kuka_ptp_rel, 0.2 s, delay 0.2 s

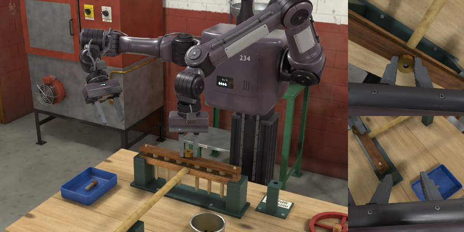R joints 86 81 -69 111 -64 26 -109, 500 -248 1073, 34 62 -71, 87 -49 -1, 48. L joints 140 -1 -136 97 -38 45 -146, 473 0 1008, 0 0 -100, 44 -90 0, 27. Torso joints 692. Base. Camera 1561 558 1631, -81 -45 -38, -49 87 0

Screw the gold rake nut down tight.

R: PTP_REL {A1 0.01, A2 0.05, A3 0.02, A4 0.08, A5 0.01, A6 0.00, A7 0.04}
L: PTP_REL {A1 0.04, A2 0.04, A3 0.03, A4 0.08, A5 -0.01, A6 -0.03, A7 0.02}
L: GRIP(42.0)
